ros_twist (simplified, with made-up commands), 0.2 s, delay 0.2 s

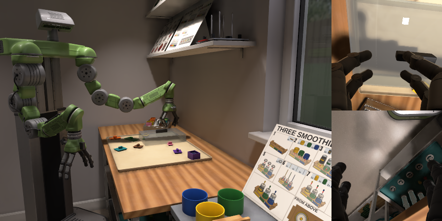R 400 -229 37, 0 0 -100, 0 100 0, 126, tips 18 -74 147, 18 74 147, -18 74 147, -18 -74 147. L 495 514 107, 0 0 -100, -65 -76 0, 49, tips 19 33 147, 18 -32 146, -18 -32 147, -18 32 147. Base. Camera 1263 -1014 480, -46 88 -16, 89 46 -1

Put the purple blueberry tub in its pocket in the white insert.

right_twist: {linear: {x: 0.000, y: 0.000, z: 0.000}, angular: {x: 0.00, y: 0.00, z: 0.00}}
right_gripper: {position: 0.126}
right_thumb: {thumb_x: 0.000, thumb_y: 0.000, thumb_z: 0.000}
right_index: {index_x: 0.000, index_y: 0.000, index_z: 0.000}
right_middle: {middle_x: 0.000, middle_y: 0.000, middle_z: 0.000}
right_ring: {ring_x: 0.000, ring_y: 0.000, ring_z: 0.000}
left_twist: {linear: {x: 0.000, y: 0.000, z: 0.000}, angular: {x: 0.00, y: 0.00, z: 0.00}}
left_gripper: {position: 0.049}
left_thumb: {thumb_x: 0.000, thumb_y: 0.000, thumb_z: 0.000}
left_index: {index_x: 0.000, index_y: 0.000, index_z: 0.000}
left_middle: {middle_x: 0.000, middle_y: 0.000, middle_z: 0.000}
left_ring: {ring_x: 0.000, ring_y: 0.000, ring_z: 0.000}
cmd_vel: {linear: {x: 0.224, y: -0.224}, angular: {z: -0.01}}
